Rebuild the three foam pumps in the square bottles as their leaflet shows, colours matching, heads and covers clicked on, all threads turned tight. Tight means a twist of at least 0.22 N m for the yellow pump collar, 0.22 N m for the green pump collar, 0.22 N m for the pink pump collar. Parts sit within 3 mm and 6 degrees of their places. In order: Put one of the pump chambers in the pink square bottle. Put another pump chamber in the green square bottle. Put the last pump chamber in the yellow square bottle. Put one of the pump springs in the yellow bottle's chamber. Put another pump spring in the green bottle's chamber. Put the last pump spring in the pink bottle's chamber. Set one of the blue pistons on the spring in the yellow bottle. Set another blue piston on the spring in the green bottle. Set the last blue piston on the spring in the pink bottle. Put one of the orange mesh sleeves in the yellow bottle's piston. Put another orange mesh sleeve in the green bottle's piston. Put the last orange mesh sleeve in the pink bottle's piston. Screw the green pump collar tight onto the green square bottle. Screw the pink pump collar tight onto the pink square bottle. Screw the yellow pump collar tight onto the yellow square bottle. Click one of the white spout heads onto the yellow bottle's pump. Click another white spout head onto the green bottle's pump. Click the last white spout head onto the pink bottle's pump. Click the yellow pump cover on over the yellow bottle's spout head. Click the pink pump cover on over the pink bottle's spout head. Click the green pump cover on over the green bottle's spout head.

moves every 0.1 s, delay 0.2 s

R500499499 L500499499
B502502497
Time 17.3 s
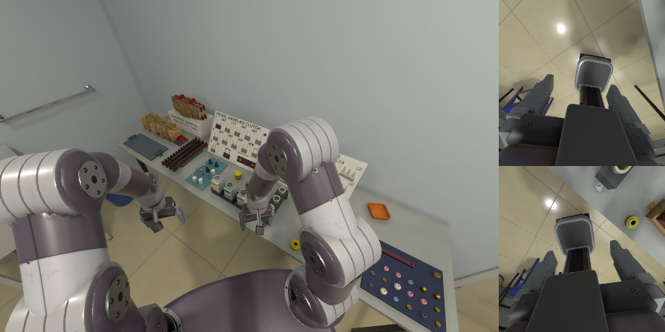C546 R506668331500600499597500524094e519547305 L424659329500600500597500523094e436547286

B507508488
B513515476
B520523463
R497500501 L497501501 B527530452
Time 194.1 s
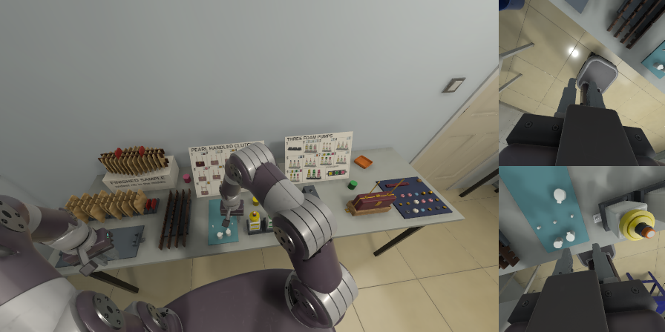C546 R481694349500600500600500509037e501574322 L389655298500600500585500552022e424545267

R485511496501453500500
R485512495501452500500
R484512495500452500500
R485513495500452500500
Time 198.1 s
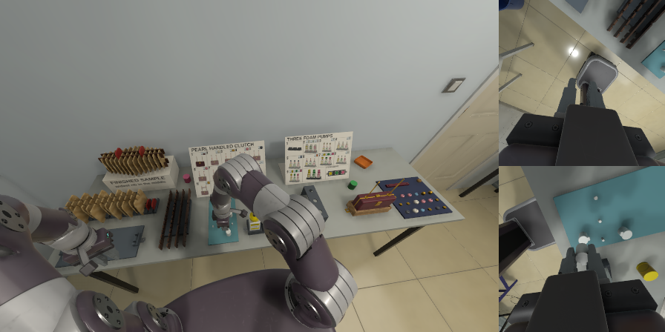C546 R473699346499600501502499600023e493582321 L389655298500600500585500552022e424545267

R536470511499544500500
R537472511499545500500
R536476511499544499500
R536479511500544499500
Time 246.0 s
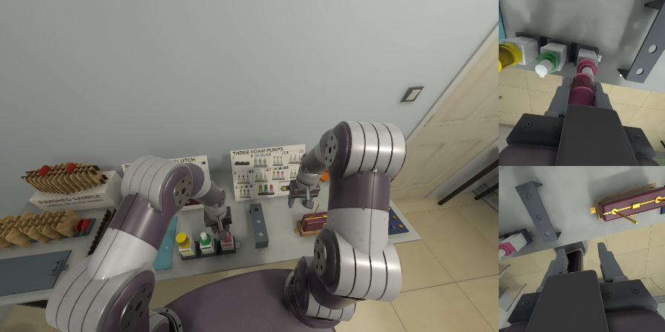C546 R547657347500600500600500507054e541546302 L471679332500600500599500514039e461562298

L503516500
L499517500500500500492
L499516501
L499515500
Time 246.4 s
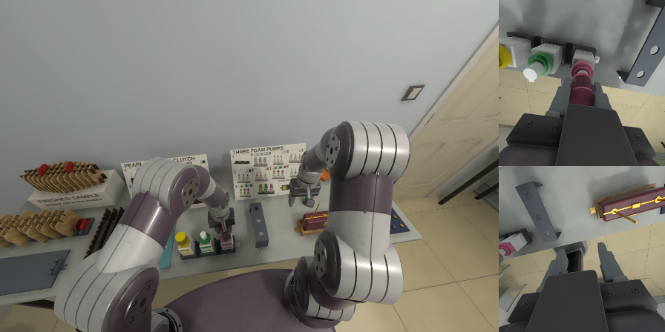C546 R547655347500600500600500507054e541545301 L473684333500600500599500514038e463566302

L499514499
L500513499
L499511498
L499509498
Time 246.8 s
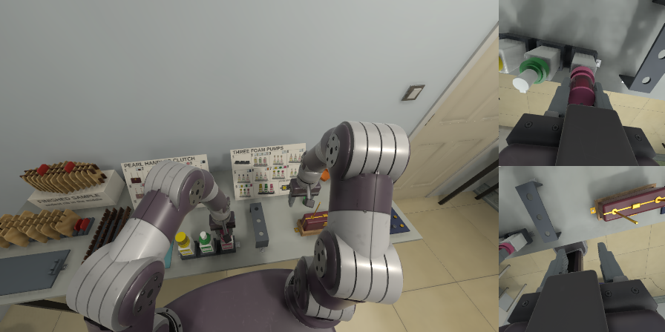C546 R547655347500600500600500507054e541545301 L473690333500600500599500514039e464570304

hold
L499505499
L499500499
L499496499
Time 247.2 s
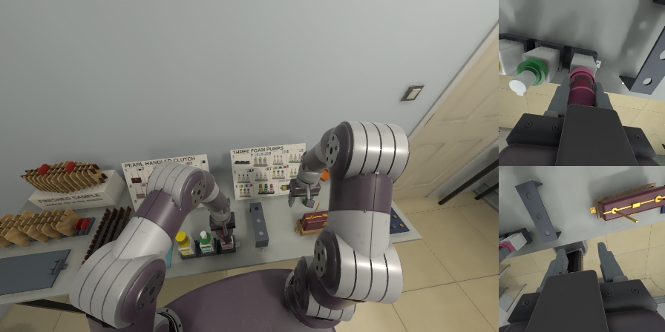C546 R547655347500600500600500507054e541545302 L473691334500600500599500514040e464571305

L499493498
L499493498
hold
hold
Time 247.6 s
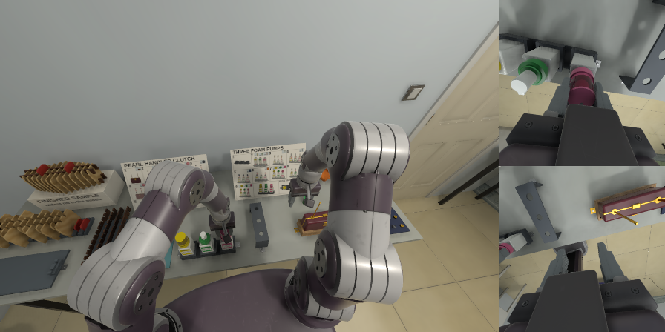C546 R547655346500600500600500507054e541545300 L473689333500600500599500514040e463570303

hold
hold
hold
hold
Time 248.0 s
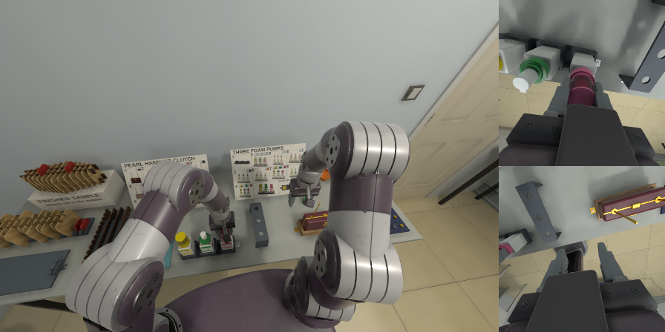C546 R547655347500600500600500507054e541545301 L473689333500600500599500514040e463569303

hold
hold
L499502498
L499505498
L499505499
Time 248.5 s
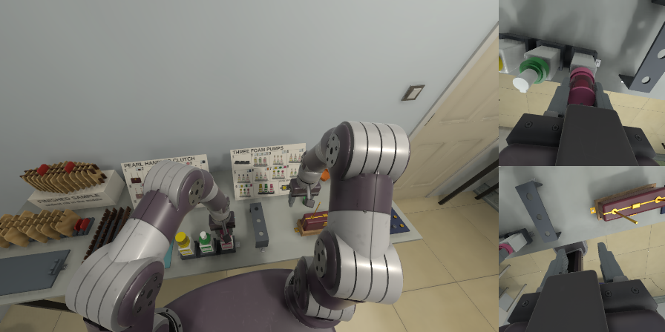C546 R547655347500600500600500507054e541545301 L473689333500600500599500514040e463569304

L499502499500500500514
hold
hold
L499499499
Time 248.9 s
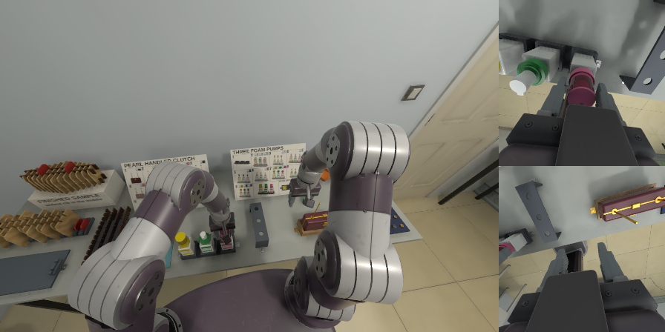C546 R547655347500600500600500507054e541545301 L473691333500600500599500514054e463571304

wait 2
R507499509500503500500 L500491499
R515501520500505500500 L500483499
R521511529500507500500 L500475499
R525523533501509500500 L498470499
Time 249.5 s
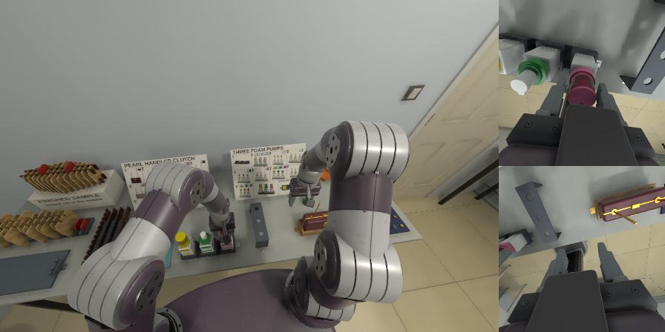C546 R549655350500600500600500504054e543547304 L473688333500600500599500514054e463568303

R526531535501510499500 L487465495500499500500
R525534534501509499500 L475463491500497500500
R524535532501508499500 L464467487499496500500
R523536532501508499500 L458472485499495500500
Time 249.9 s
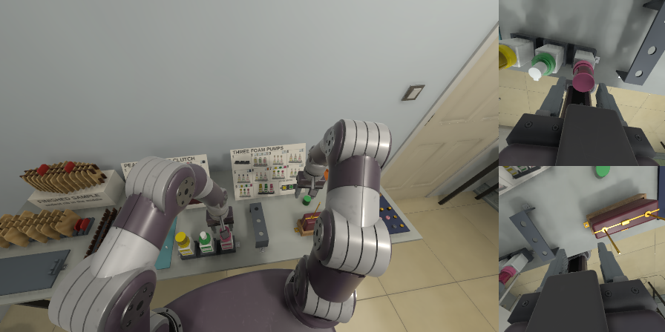C546 R557663362499600499600501493054e547555316 L471677332500600501599500514054e460560297

R523538531501509499500 L455476484499495500500
R522540530502508499500 L453479484499495501500
R521541529502507499500 L453482483500494501500
R519541527502507499500 L453483483500494501500
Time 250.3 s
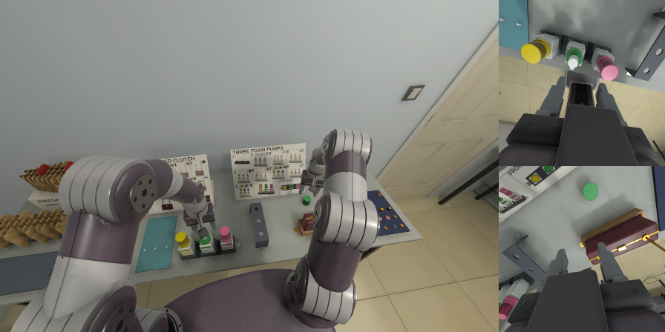C546 R569681377500600498598500479054e556576333 L452664326501600500598499522054e447549285

R518544524501507499500 L451484483499494501500
R516544521501506499500 L451486483499495501500
R510539515502504499500 L450488483499494501500
R505529508 L450489482499494501500
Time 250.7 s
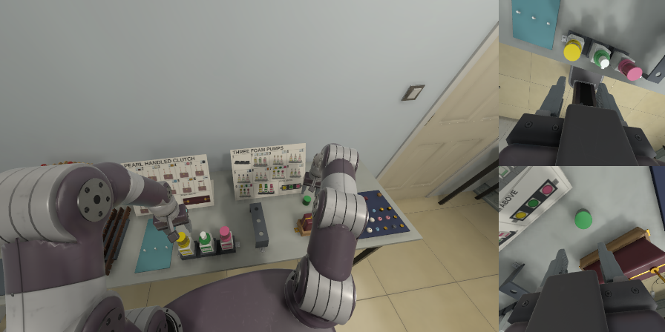C546 R577700388500600498595500470054e561598342 L433657320501600501595498530054e439544276

R502515503 L450491482499494501500
R500505500501500500500 L451494483500495502500
L461501486500496502500
L472505490499497501500
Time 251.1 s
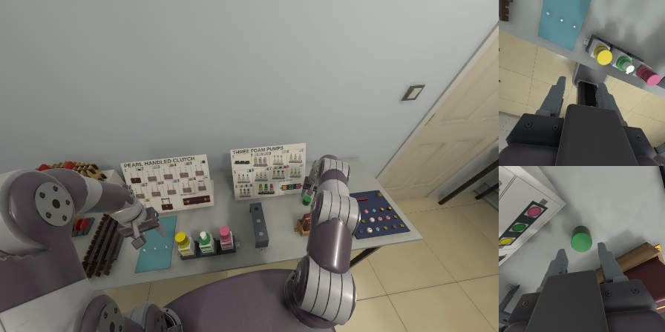C547 R579710392500600499594500467054e562606343 L414653314502600501593498536054e433543272

L486504494499498501500
hold
L499500498
hold
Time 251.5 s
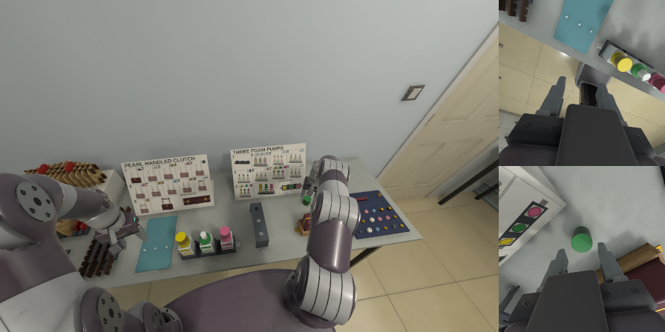C546 R580710392500600500594500467054e563607343 L403654310501600500591499541054e428544272

R500500499
R501506501
R502514502
R501520502
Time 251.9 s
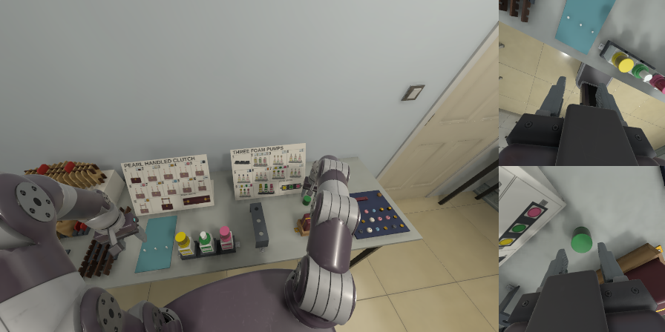C546 R580711392500600500594500467054e563607343 L402654310500600500591500541054e428544272

R500523500
R500522499
R500518499
R500510499
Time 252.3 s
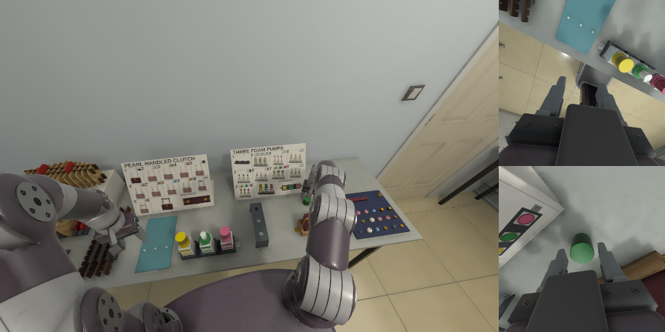C546 R580720393500600499594500467054e563618343 L402654310500600500591500541054e428544272

hold
hold
hold
hold
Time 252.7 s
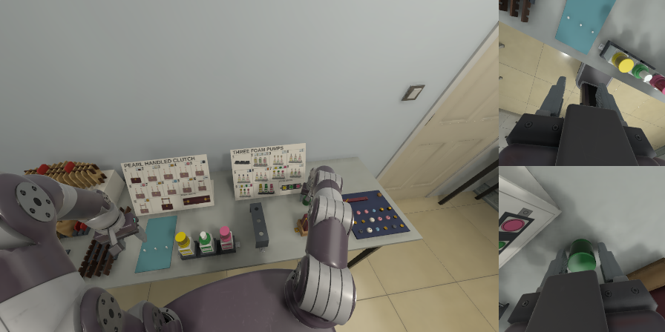C546 R580724393500600500594500467054e563621343 L402654310500600500591500541054e428544272

R499499499501500500483
hold
hold
hold
hold
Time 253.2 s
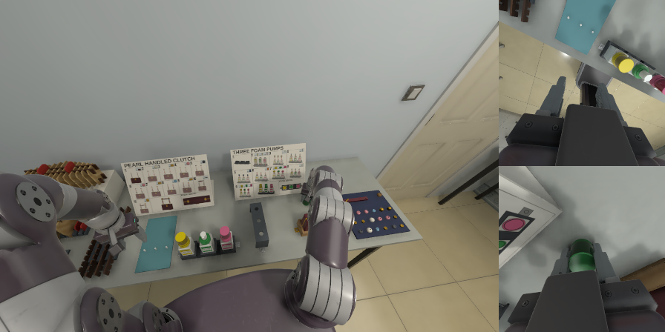C546 R580724393500600500594500467039e563620343 L402654310500600500591500541054e428544272

hold
R500494499500500500497 L493490490500498500500
R498487498 L486481479500495500500
R490474494500499500500 L479482466500492500500
R479464488500498500500 L473489457500491500500
R469462484500497500500 L469495453500490500500
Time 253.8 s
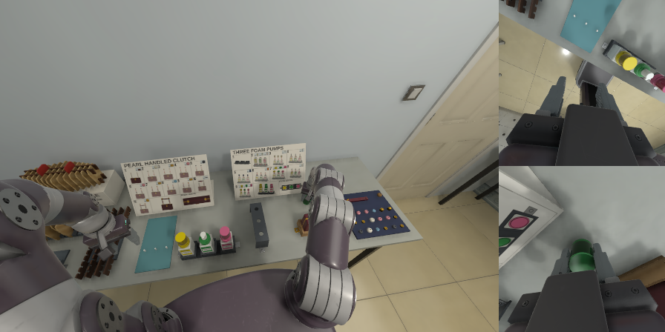C547 R579721392500600500594500467039e563618343 L398649304500600500589500545054e429542268

R461466480499496500500 L468499452499489500500
R456470478499496500500 L468502451499489500500
R454473477499496500500 L469505451499489501500
R453476476499496501500 L470507452499489501500
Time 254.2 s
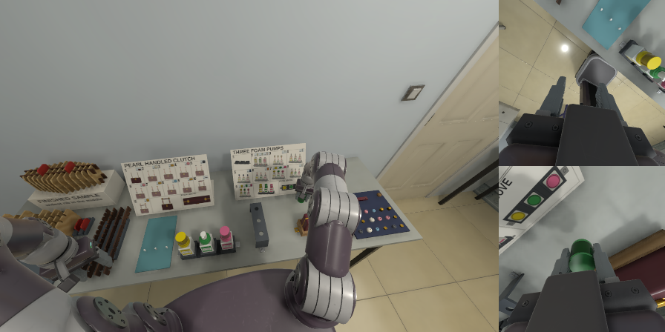C546 R564705385501600501596500472039e554593341 L384648283501600501580499560054e426541259

R453478475499495501500 L471509454498490501500
R454479475499495501500 L477512463498492501500
R453480476499495501500 L484513474499494501500
R452482476499495501500 L492508486
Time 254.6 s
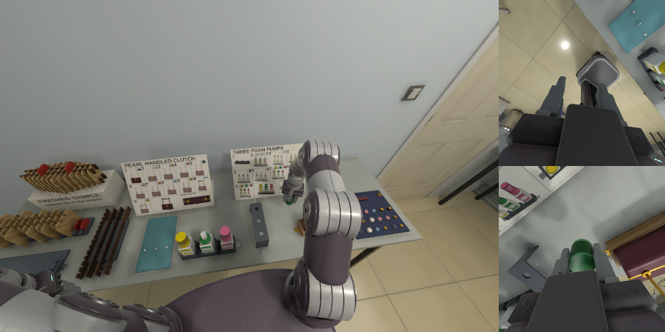C546 R545695375501600501598500479039e542580336 L373652265501600501571499571054e418543254

R452483475499495500500 L498502494499499501500
R453484475499495501500
R452484475499495501500
R452485475499496501500
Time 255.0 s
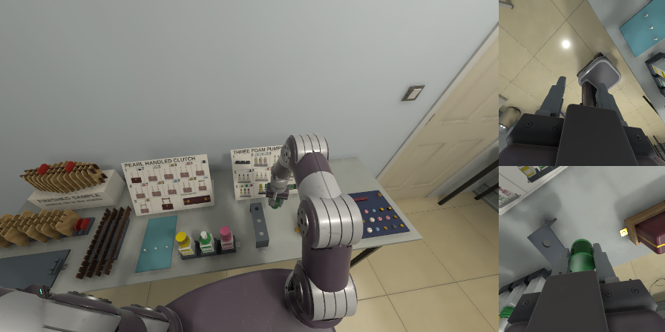C546 R525688365501600501599499486039e529571329 L371654262500600500569500573054e416544253

R452485475499496501500
R451486475499495501500
R451487474500495501500
R451488475500495501500
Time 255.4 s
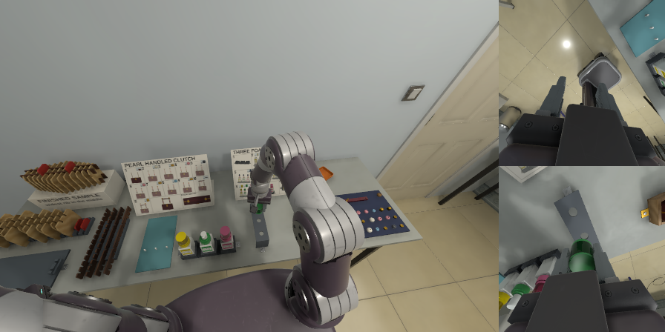C546 R507683356501600500600499491039e520566324 L371654262500600500569500573054e416544253

R451488474499495501500
R450489475499495501500
R451491475499495501500 L501499500
R451492474499495501500
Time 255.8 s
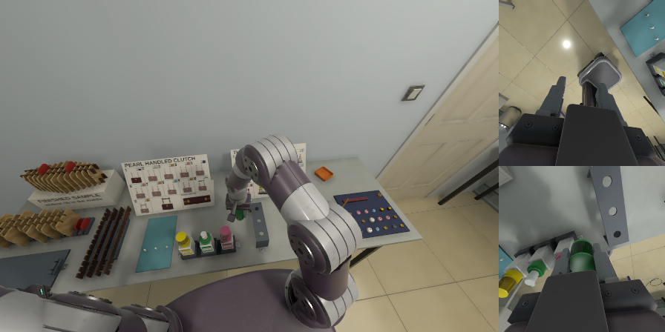C546 R486678346501600501600499498039e509562315 L371654262500600500569500573054e416544253

R451493474499495502500
R450497474499495501500
R453500475499495501500
R463506480500496501500
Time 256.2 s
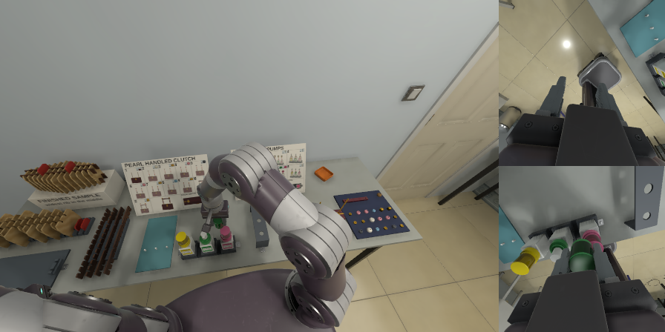C546 R466675335501600500600499505039e499562308 L371654262500600500569500573054e416544254

R475511487
R488509493
R497503498499499501500
hold
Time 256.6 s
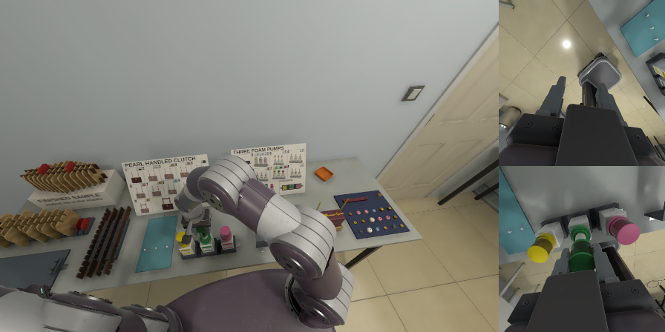C546 R452678328501600501600499509039e489568304 L371654262500600500569500573054e417544254

R501499500500500501500
hold
R500499499
hold
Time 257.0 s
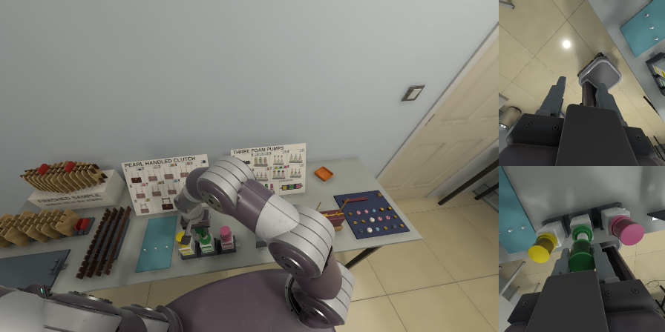C546 R451678328500600500600500510039e489568304 L371654262500600500569500573054e416544254

hold
R502499500 L502499500
L503499500
hold
L502499500
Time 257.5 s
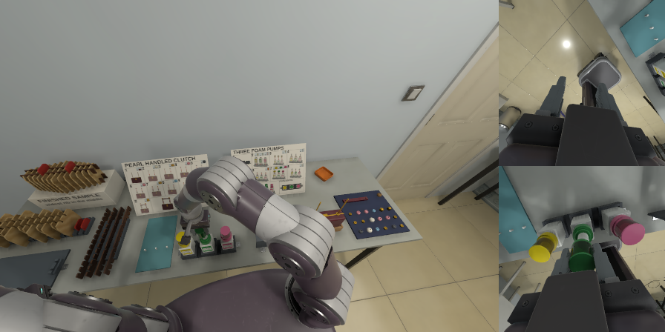C546 R451678328500600500600500510039e489568304 L371654262500600500569500573054e417544254

hold
hold
R502503500500500500492
R503508500
R503513500
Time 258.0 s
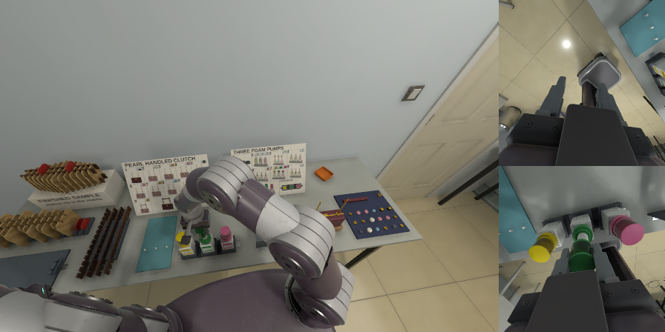C546 R451679328500600500600500510039e489568304 L371654262500600500569500573054e417544254

R502516500
R501517501
R500515502
R501515501
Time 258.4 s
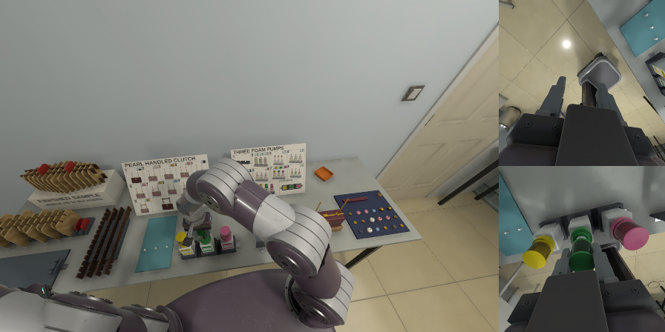C546 R452685329501600500600499510038e487573306 L371654262500600500569500573054e417544254

R501514500
R501513500
R502512499
R502512499
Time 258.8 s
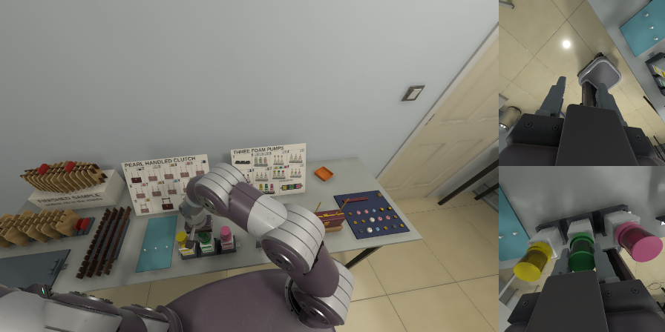C546 R452691329500600500600500510040e485576307 L371654262500600500569500573054e417544254

hold
R501508499
R502504499
R502500499
